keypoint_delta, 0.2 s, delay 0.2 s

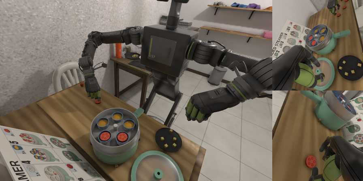R -205 510 595, 0 100 0, 48 0 -88, 28, tips 16 17 106, 16 77 108, 6 44 74, -10 40 66, -22 39 59. L 226 311 286, -1 100 -1, 99 1 -12, 9, tips 15 -29 124, 15 -64 125, 6 -43 75, -10 -40 66, -21 -39 59. Base. Camera 1378, 5 59 81, 100 -8 0

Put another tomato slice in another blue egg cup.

R501520500502500496498500503t499500500i500499500m500500500r500500500l500500500 L500500500496499501505499500t500500500i499500500m500500500r500500500l500500500 B500500500
